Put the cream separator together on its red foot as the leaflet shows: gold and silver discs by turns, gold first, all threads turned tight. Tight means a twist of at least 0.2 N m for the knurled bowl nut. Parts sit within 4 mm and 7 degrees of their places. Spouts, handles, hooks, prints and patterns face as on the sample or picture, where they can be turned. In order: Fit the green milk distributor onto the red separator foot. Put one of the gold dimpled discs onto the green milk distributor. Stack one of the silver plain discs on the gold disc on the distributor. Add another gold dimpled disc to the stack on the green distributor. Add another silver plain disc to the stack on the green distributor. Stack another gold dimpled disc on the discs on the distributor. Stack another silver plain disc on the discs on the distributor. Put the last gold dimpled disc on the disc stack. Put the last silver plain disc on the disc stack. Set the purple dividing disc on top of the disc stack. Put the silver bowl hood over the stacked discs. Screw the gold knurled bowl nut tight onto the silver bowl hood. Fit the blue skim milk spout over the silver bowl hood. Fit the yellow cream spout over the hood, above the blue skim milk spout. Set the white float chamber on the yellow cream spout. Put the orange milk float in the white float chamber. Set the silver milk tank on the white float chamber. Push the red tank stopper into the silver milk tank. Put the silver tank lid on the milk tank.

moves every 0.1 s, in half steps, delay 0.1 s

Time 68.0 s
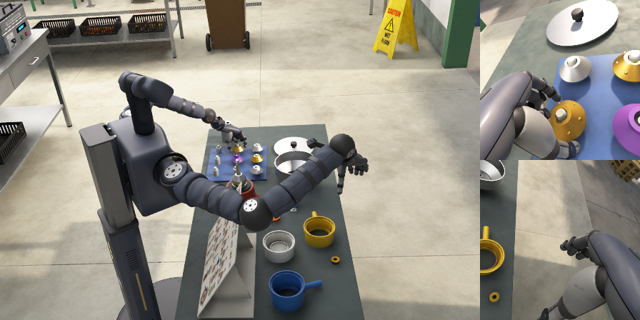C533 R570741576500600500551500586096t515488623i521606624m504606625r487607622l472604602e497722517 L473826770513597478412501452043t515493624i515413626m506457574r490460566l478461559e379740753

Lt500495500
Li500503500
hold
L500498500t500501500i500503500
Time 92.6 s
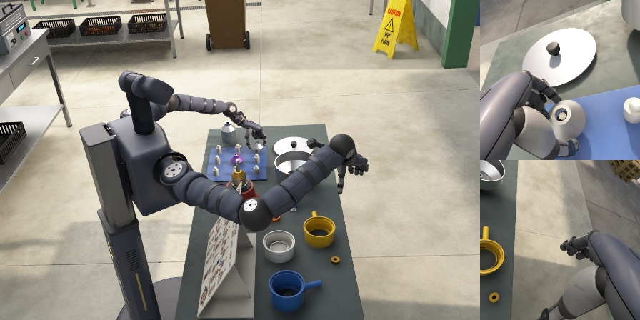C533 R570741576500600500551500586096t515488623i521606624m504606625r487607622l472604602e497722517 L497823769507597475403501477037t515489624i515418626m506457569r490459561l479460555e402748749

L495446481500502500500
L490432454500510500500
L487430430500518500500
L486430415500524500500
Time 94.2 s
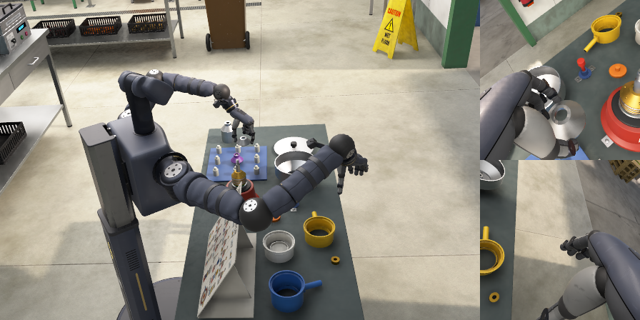C533 R570741576500600500551500586096t515488623i521606624m504606625r487607622l472604602e497722517 L484775701492597476406501534037t515489624i515418626m506457569r490459561l479460555e391723753

L480480392499524498500e544484489
L480486392497522500500e546482488
L481494399498520501500e553488484
L487520430500512500500e540500490
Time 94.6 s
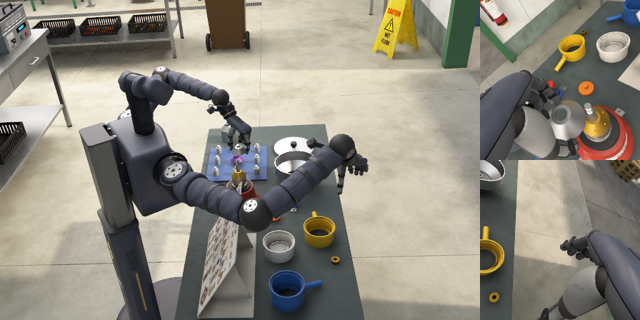C533 R570741576500600500551500586096t515488623i521606624m504606625r487607622l472604602e497722517 L480772678488597477413501549037t515489624i515418626m506457569r490459561l479460555e400719751

L493542465e525510493
L496536491
hold
hold
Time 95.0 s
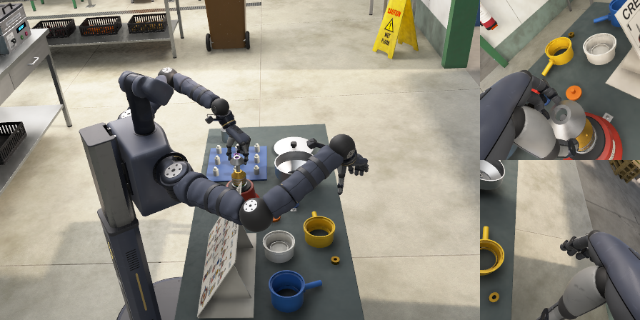C533 R570741576500600500551500586096t515488623i521606624m504606625r487607622l472604602e497722517 L478778671488597478415501552037t515489624i515418626m506457569r490459561l479460555e406720749

hold
L502518499498500501500
L503538500498500504500
L501552502
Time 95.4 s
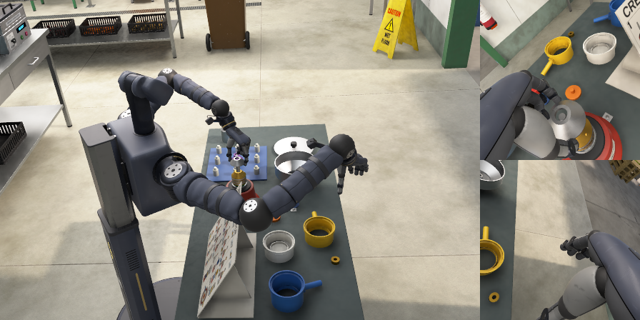C533 R570741576500600500551500586096t515488623i521606624m504606625r487607622l472604602e497722517 L478780670487596477415501552037t515489624i515418626m506457569r490459561l479460555e406721749

L500556500
L500550500
L500538500
L498522501
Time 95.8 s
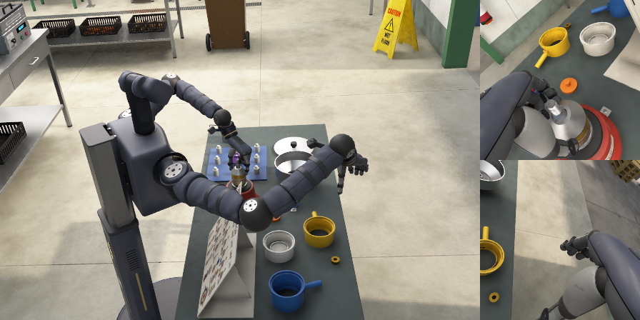C533 R570741576500600500551500586096t515488623i521606624m504606625r487607622l472604602e497722517 L478791670486596477415500552037t515489624i515418626m506457569r490459561l479460555e409727749

hold
L500500500
hold
Li500503500
Lt500499500i500501500
L500500500500498500500t500501500i500499500
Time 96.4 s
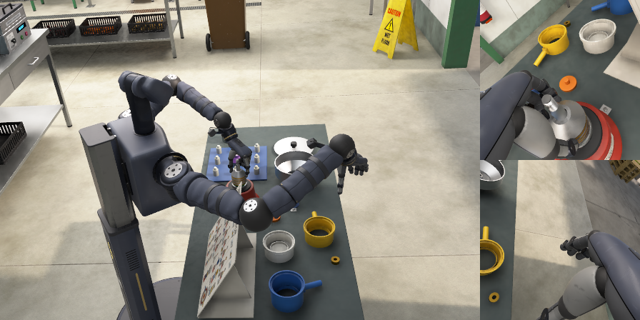C533 R570741576500600500551500586096t515488623i521606624m504606625r487607622l472604602e497722517 L478793670486596477415500552037t515489624i515417626m506457569r490459561l479460555e409728749

Lt500502500i500498500
L500496503500502500500t500504500i500496500
L511478517t500505500i500495500
L520464540m500500503r500500502l500500502e485484504
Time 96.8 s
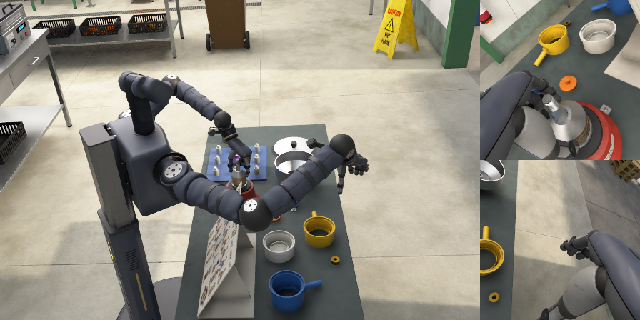C533 R570741576500600500551500586096t515488623i521606624m504606625r487607622l472604602e497722517 L478792671486596477415500552041t515492625i515414626m506457569r490459561l479460555e409728749

L522474569t500503500i500497500m500500504l500501503e470494510
L516494591m500500504e460512513
L502516602m500500503r500500502l500501502e452524514
L490530603r500500502e447526513
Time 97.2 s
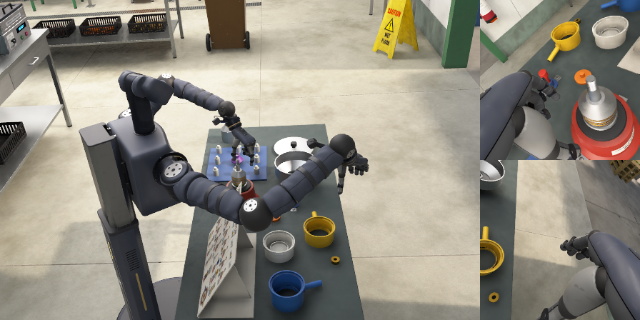C533 R570741576500600500551500586096t515488623i521606624m504606625r487607622l472604602e497722517 L483788687486596477415500552047t515496625i515411626m506457573r490459563l479460558e403727751

L485534599l500500501e450522510
L484536598502500499500r500501501
L484536598r500501501
L482536599
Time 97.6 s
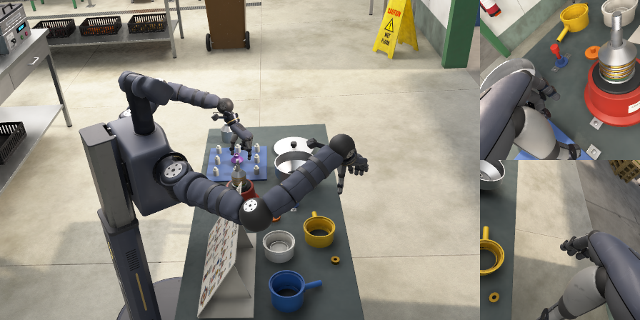C533 R570741576500600500551500586096t515488623i521606624m504606625r487607622l472604602e497722517 L479797711487596477415501552047t515496625i515411626m506457574r490460565l478461559e391734753

L482536599r500500501
L484536598502500499500e483512501
L485536597
L485534592
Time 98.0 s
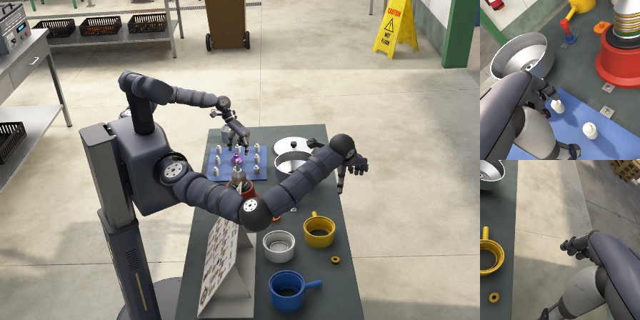C533 R570741576500600500551500586096t515488623i521606624m504606625r487607622l472604602e497722517 L476805732487596477415501552047t515496625i515411626m506457574r490460566l478461559e387738753

L486530581
L488524564
L494514535
hold
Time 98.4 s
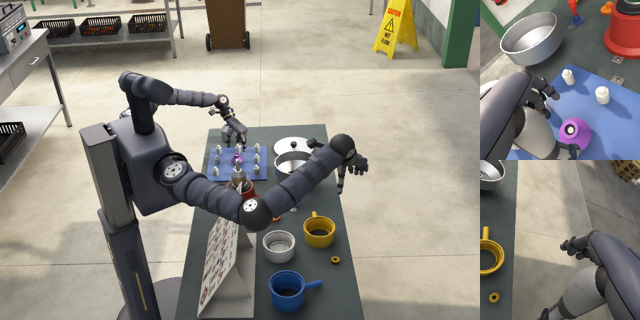C533 R570741576500600500551500586096t515488623i521606624m504606625r487607622l472604602e497722517 L473810745487596477415501552047t515496625i515411626m506457574r490460566l478461559e387741753

L500500500
hold
L501504502t500497500i500502500
L501524502t500489500i500510500
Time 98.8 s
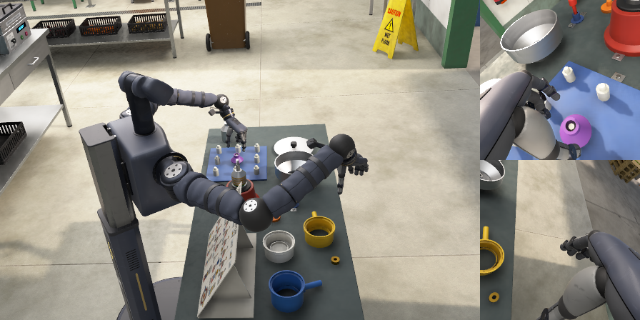C533 R570741576500600500551500586096t515488623i521606624m504606625r487607622l472604602e497722517 L473810746487597477415501552047t515496625i515411626m506457574r490460566l478461559e388741753

L501544502
L500546500t500490500i500510500
L500534500t500491500i500512500e510510497
L500518500t500491500i500513500
